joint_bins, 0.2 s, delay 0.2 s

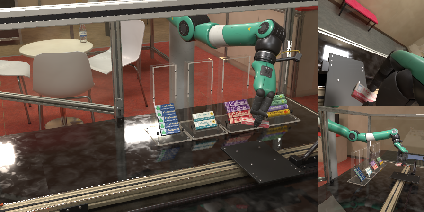R joints -105 62 40 -34 -82 43, -27 823 1060, 18 -9 -98, 54 84 2, 12, tips 22 35 153, 23 80 155, 9 55 79. Camera 661 1858 1582, -32 -87 -37, -94 34 -1

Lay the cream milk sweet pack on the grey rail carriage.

131 130 108 132 150 132 0 128 128 128 128 128 128 128 128 128
